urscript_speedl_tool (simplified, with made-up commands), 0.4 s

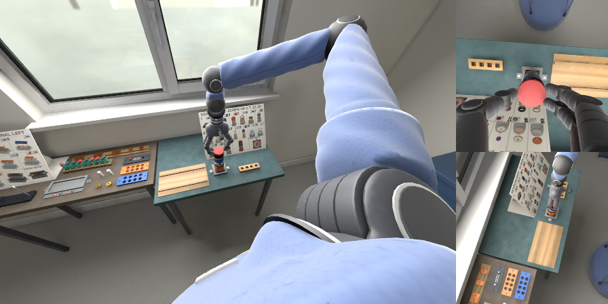R -52 574 569, -1 100 0, -97 -1 -26, 49, tips 0 -38 176, 15 33 178, -15 33 178. Head -35 46. Camera 758, 0 72 69, 100 0 0

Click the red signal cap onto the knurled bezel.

speedl(in_tool([0.000, 0.005, 0.041, -0.01, -0.03, 0.00]), a=5)
rq_move(198)
set_thumb([0.000, 0.000, 0.000])
set_index([0.000, 0.000, 0.000])
set_middle([0.000, 0.000, 0.000])
set_head([0.00, 0.00])
